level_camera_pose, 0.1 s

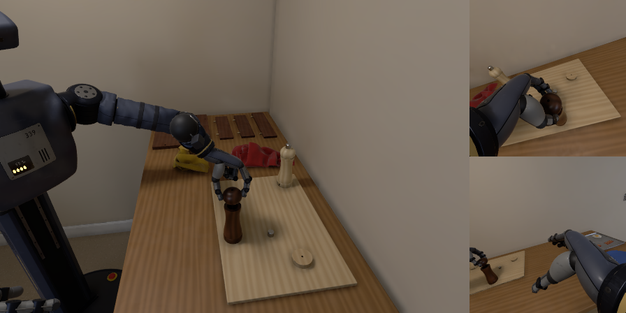R -279 366 228, 58 56 60, 81 -36 -46, 96, tips 15 -12 123, 21 106 124, 4 106 125, -13 107 122, -28 104 102. L -8 497 620, 10 94 -33, -96 1 -27, 48, tips 15 -13 124, 24 -76 126, 7 -76 125, -10 -42 56, -22 -42 51. Base. Camera 1537, 0 52 85, 100 1 0
R430592307558556560581464454096t500500500i500500500m500500500r500500500l500500500 L498624405510594467404501473048t500500500i500500500m500500500r500500500l500500500 B500500500

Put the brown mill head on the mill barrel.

L498627405510594467404501473033t501488498i499505499m500506498r500500501
